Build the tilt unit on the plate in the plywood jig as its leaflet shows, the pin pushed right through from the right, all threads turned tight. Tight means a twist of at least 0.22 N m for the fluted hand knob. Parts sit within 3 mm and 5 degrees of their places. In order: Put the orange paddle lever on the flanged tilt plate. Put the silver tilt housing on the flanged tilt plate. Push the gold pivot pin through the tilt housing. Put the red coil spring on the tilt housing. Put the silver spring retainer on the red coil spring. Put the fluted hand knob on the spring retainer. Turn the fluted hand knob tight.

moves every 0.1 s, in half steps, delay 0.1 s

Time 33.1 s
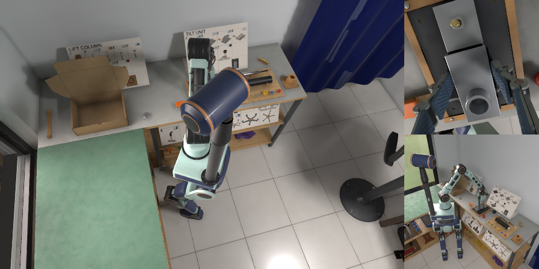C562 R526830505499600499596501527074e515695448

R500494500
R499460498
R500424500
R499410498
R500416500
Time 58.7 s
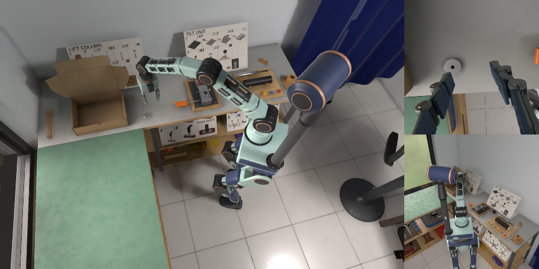C562 R447818468500600500591500542064e524718436

R450568465501514502500
R471582482
R488576492499502503500
R497558497
R500536500
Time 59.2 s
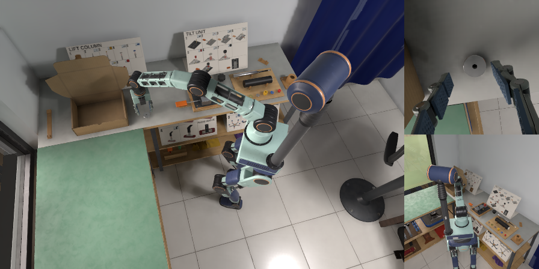C562 R440836462500600500594500535064e516732435

hold
R501502502500500500500
hold
hold
R501502502
R503506503
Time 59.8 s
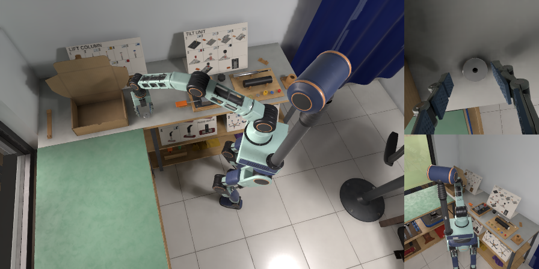C562 R440838462500600500594500535064e516733435

R505508502
R505510502
R503510503
R503512503
R503510501
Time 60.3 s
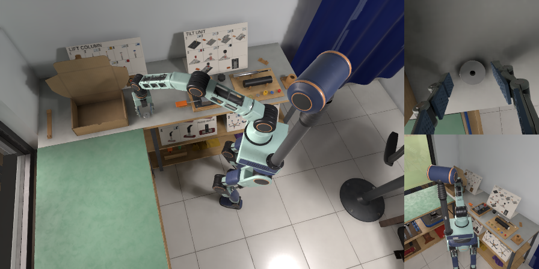C562 R441840463500600500594500535064e516734436

R502510499
R499510498
R499512498
R500512500
R500512500
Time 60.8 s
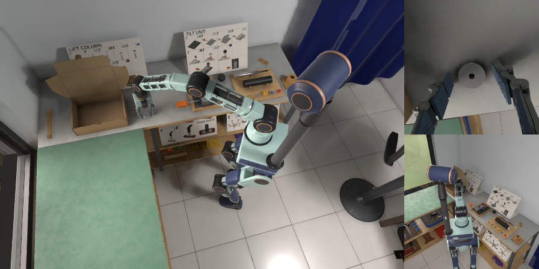C562 R441843463500600500594500535064e515735436

R500510500
R500500500
hold
hold
hold
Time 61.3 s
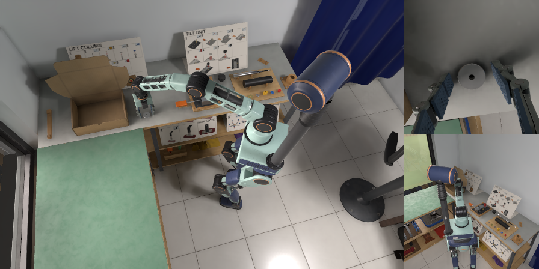C562 R441844463500600500594500535064e515735436

hold
hold
R500498500
R500494500500500500465
hold
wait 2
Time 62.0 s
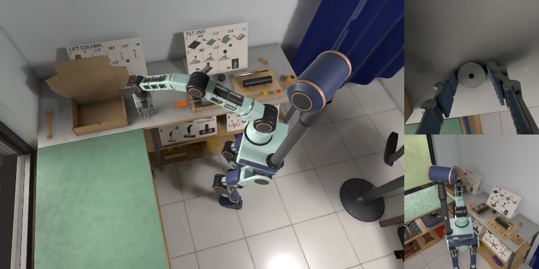C562 R441843463500600500594500535041e516735436

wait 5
R499500498
hold
hold
R498500501
hold
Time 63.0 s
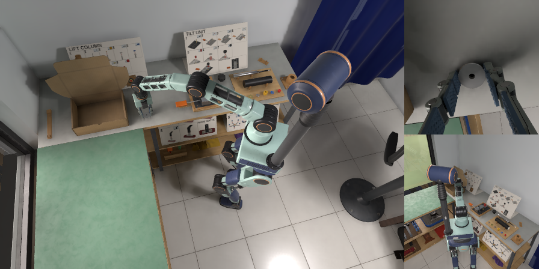C562 R441843463500600500594500535040e515735436

R500500500
R502498499
R502484499
R500464500
R500430500
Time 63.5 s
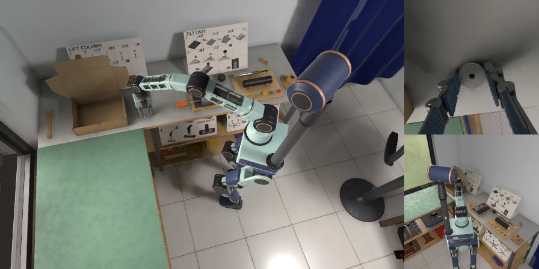C562 R441841463500600500594500535040e516732435

R503404501
R515396511
R532408525
R558440545
R577472559
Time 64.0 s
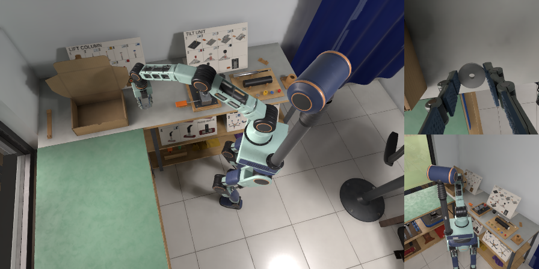C562 R446817466499600500594501535040e525717436

R587492567
R586496565
R588498565
R586498565
R590498568
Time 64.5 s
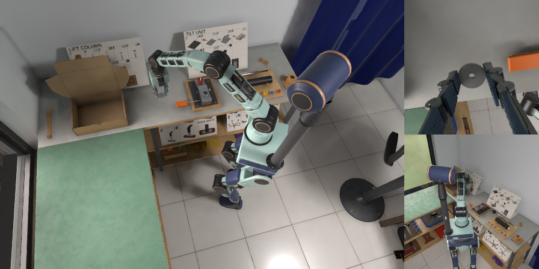C562 R469815484499600500594501535040e537705443

R589498566
R589498566
R590500568
R586498565
R589498566501500497500
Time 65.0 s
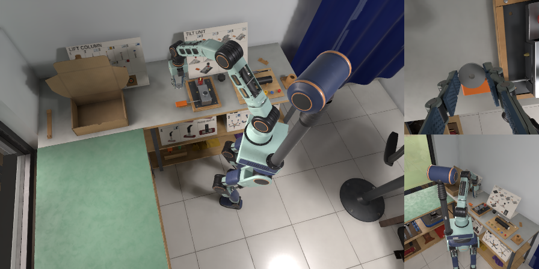C562 R493815502499600500594501535040e548699451

R587498567
R586500565
R583506562
R576514557
R551522537
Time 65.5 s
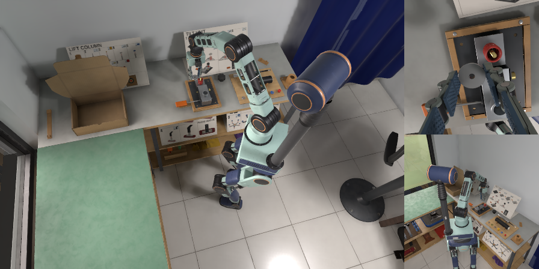C562 R516815520500600500594500535040e557698459

R523526518
R506518504
hold
hold
hold
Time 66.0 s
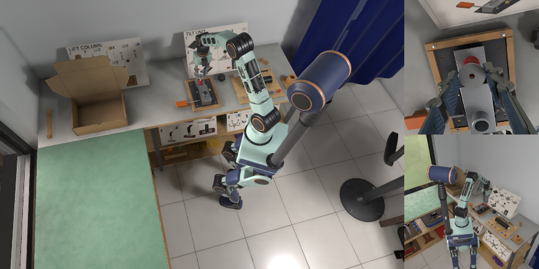C562 R521819524500600500594500535040e557699461

R498500501
R498504501501500502500
R498508501503500503500
R500510500
R499510498
R500512500
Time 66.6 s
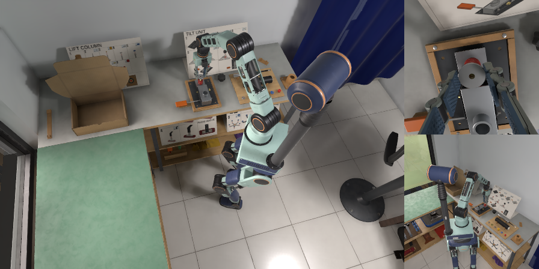C562 R521821524499600502594500535040e557699461

R500512500
R500510500
R500510500
R500510500
R500510500
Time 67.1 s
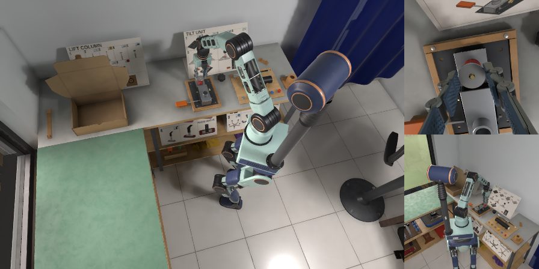C562 R521824524499600502594500535040e556701462

R500508500
R500506500
R500500500
hold
hold
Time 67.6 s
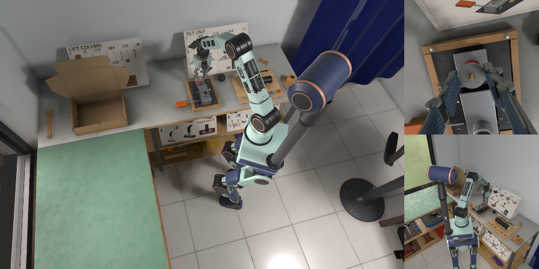C562 R521825524499600502594500535040e556701462

hold
hold
hold
R500500500500500500514
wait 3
R503492501500496500500
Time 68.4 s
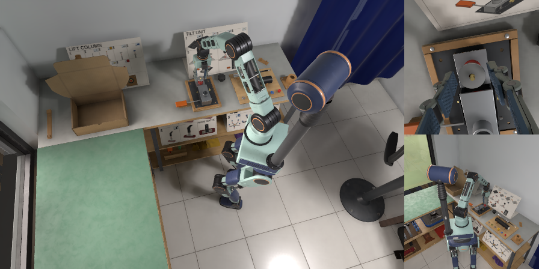C562 R521825524499600502594500535054e556701462

R510468504500488500500
R522450510500474500506
R542456517499454498500
R558472523499436498506
R563488525499430498500
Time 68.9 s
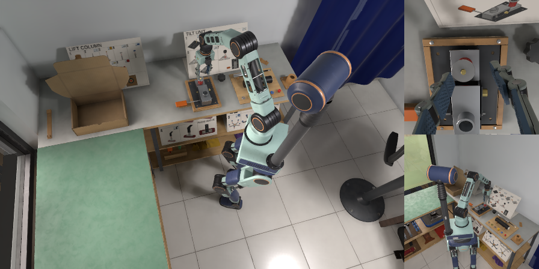C562 R528816527499600502581500559062e565696462

R564496527498428496505
R561502526498428496500
R563504525499430498505
R566510526499428498500
R561522526499430498504
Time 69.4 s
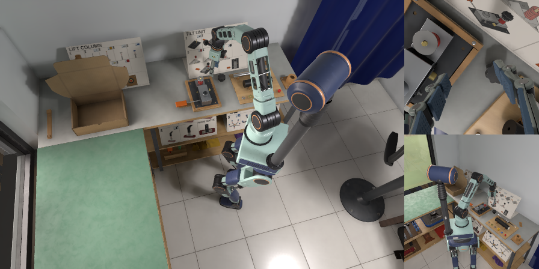C562 R545816534499600500526500597075e576696469

R556546524499434498500
R545560518500448500500
R525556509500472500500
R510540502500490500500
R502520499
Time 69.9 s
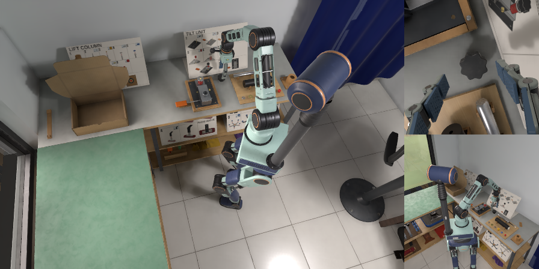C562 R556828539499600499481500598078e582702477

hold
hold
hold
R500518504
R499534507
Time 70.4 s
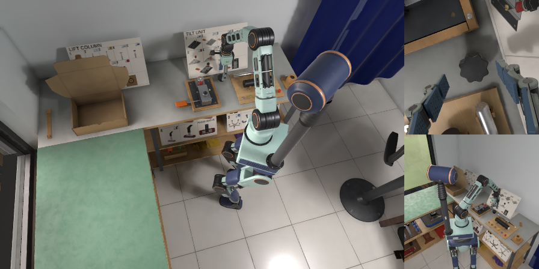C562 R556830539500600500480500598078e582703478

R498542505
R499536503
R501522502
R500506500
hold
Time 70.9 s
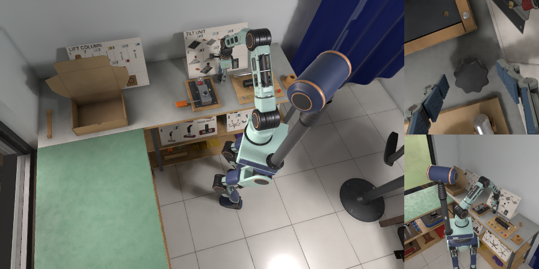C562 R556839540500600500480500598078e580707482

hold
R500500500502500499461
hold
hold
hold
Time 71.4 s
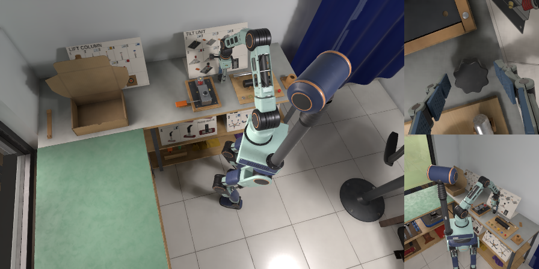C562 R556838540500600501480499598061e580707481

hold
hold
hold
hold
R500488500
R500468500
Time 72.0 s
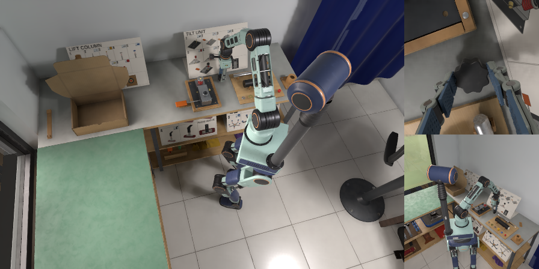C562 R556838540500600500480500598050e580706481

R500432500
R497402497498496501500
R477402488498476501500
R457424481499454498500
R445456478499442498500
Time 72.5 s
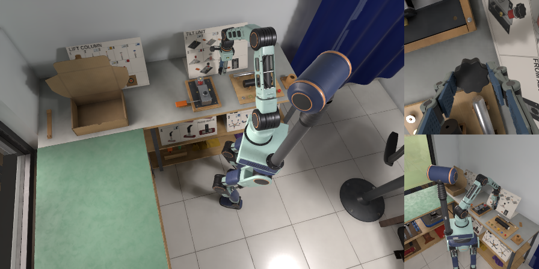C562 R553818538499600500469499595050e583697471

R439480474499436498500
R439496474500436500500
R439498474500434500500
R438498472500434500500
R439500474500436500500
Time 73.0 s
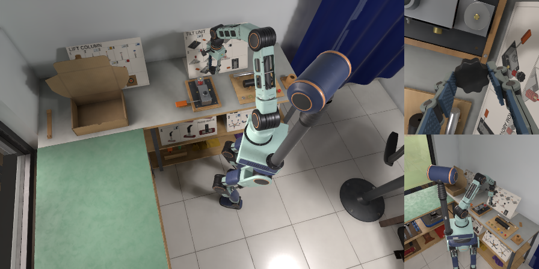C562 R537813531500600500420500560050e580696470

R439500474500436500500
R443500474499438503500
R455502480499452503500
R470506487500468500500
R483506492500484500500
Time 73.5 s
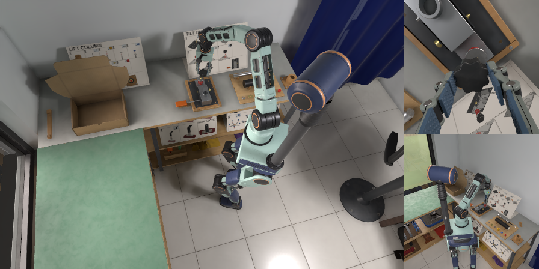C562 R523814524499600500401499511050e577699472

hold
hold
hold
hold
R499502498502500499500
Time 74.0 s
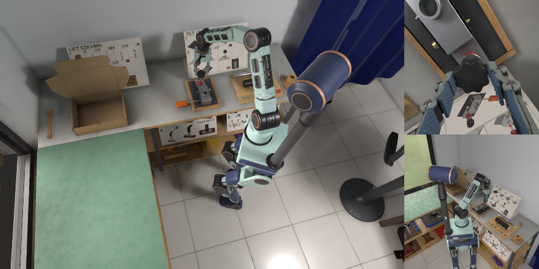C562 R521814524499600500400499507050e577699472

R499506498
R499508498
R501510497
R502510499
R500510500502500499500
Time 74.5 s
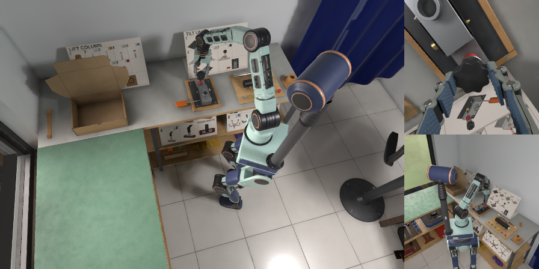C562 R521817523500600501400500507050e576699472

R500508500
R500506500
R500500500
hold
hold
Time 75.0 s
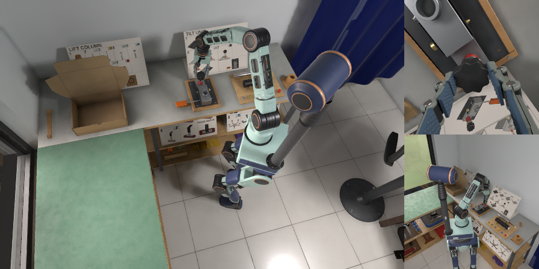C562 R521817523500600501400500507050e576699472

hold
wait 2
R500500500500522500500
R500502500501560502500
R500502500501586502500
R500504500501594502500
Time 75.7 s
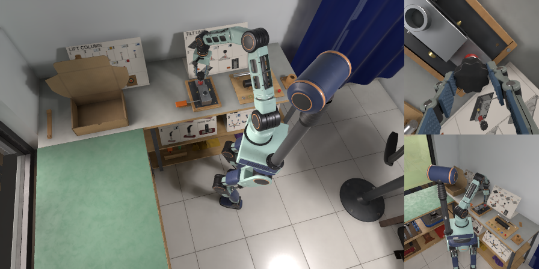C562 R521817523500600501410500544050e573699470

R500504500502592504500
R502504499502594504500
R502504499502596504500
R502502499502596504500
R502502499502596504500
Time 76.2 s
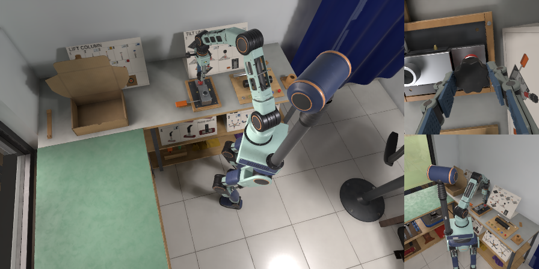C562 R521817523501600500477500597050e567698466

R501504497503596503500
R501504497503594501500
R501504497503594501500
R501502497503596501500
R501502497501594502500
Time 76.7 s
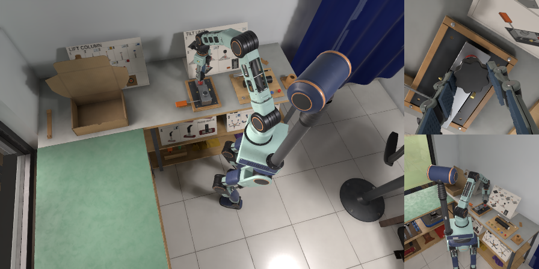C562 R521817524500600501563499578050e561698462

R500504496501594502500
R500504496501596502500
R500502496501594502500
R500504496499596503500
R500504496500594504500
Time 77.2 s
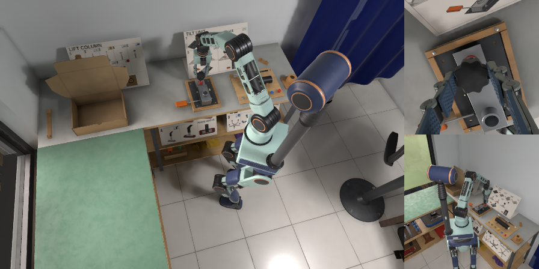C562 R521817524501600502600499500050e554699457

R500504496500594504500
R500504496500594504500
R500504496500596504500
R499504494502596504500
R499504494502594504500
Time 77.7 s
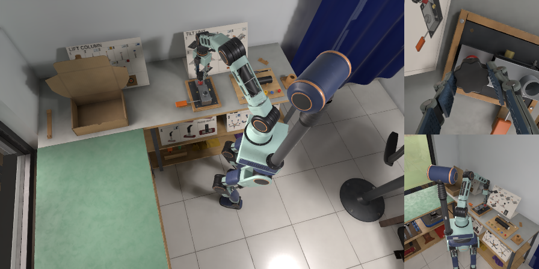C562 R521817524501600501563500422050e547701453

R499504494502594506500
R498504496502596504500
R498504496502596504500
R498504494503594503500
R498504494503594501500
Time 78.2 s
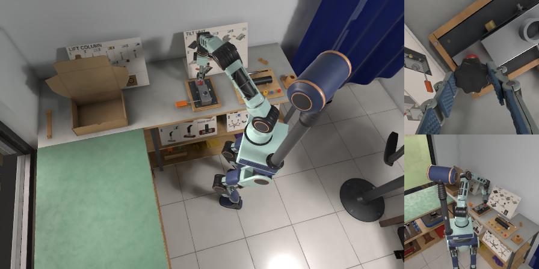C562 R522818524500600501477501403050e541704449

R498504496501594502500
R498504496501594502500
R498504496501594502500
R498506496501594502500
R498506496501576502500
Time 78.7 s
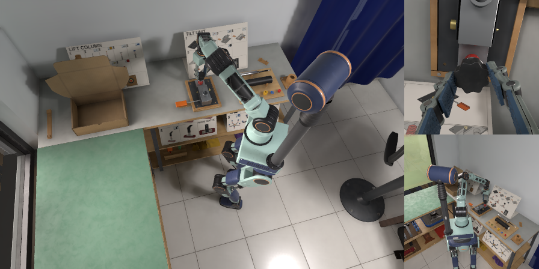C562 R521818524500600502410501456050e534709445

R498504496500536500500
hold
hold
R498506496498500501511
hold
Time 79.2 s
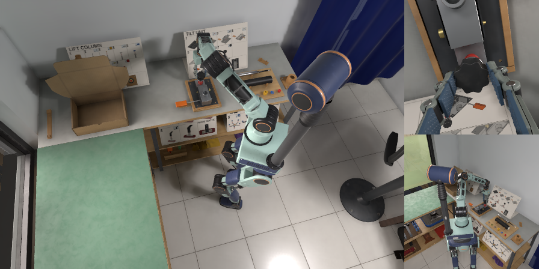C562 R521818523500600502404501471051e533710444

R499504498
hold
R502500499500492500500
R500500500500454500500
R500500500499414498500
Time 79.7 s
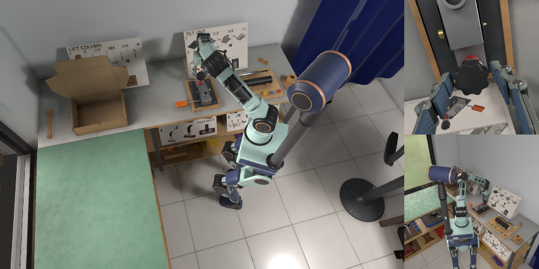C562 R521818523500600501410500457061e534709445

R501500502501396497500
R500500500501394497500
R500500500499392498500
R500498500499392498500
R501500502499390498500
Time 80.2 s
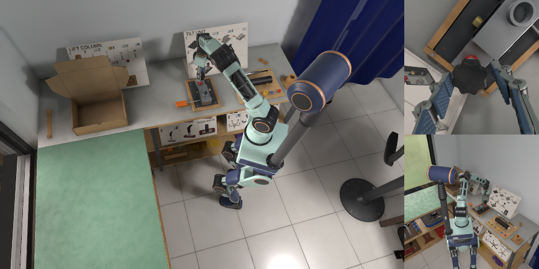C562 R521818523500600502487502401061e542704449

R500500500499392498500
R500500500499394498500
R500498500499394498500
R500500500499392498500
R501500502500392500500
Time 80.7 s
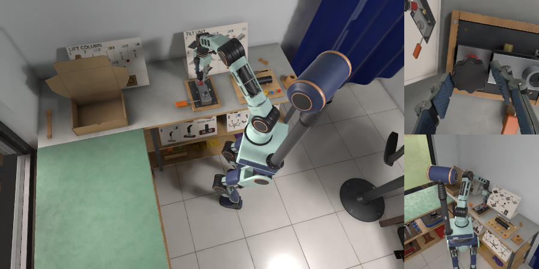C562 R521818523500600501578501438061e549700454

R501500502499392498500
R502500499499394498500
R499500498499392498500
R500500500501394497500
R498500501501392497500
